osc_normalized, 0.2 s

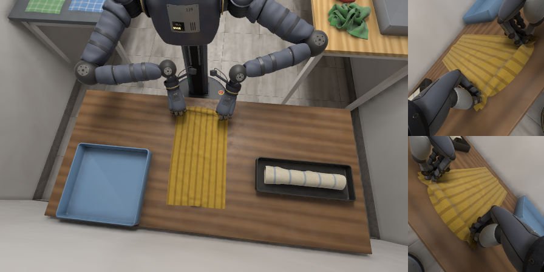R 397 -22 20, 0 0 -100, 96 28 0, 0, tips 15 40 123, 23 49 125, 4 48 125, -13 47 122, -28 49 109. L 411 168 20, 0 0 -100, -91 40 0, 0, tips 14 -39 125, 18 -52 126, 3 -53 125, -12 -47 122, -27 -49 110. Base. Camera 815 125 877, -32 -4 -95, -4 100 -3

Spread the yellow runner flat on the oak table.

[0.001, 0.000, -0.007, 0.000, 0.000, 0.000, 0.99, 0.000, 0.000, 0.000, 0.000, 0.000, 0.000, 0.000, 0.000, 0.000, 0.000, 0.000, 0.000, 0.000, 0.000, 0.000, 0.000, 0.000, -0.010, 0.000, 0.000, 0.000, 1.00, 0.000, 0.000, 0.000, 0.000, 0.000, 0.000, 0.000, 0.000, 0.000, 0.000, 0.000, 0.000, 0.000, 0.000, 0.000, 0.000, 0.000, 0.000]
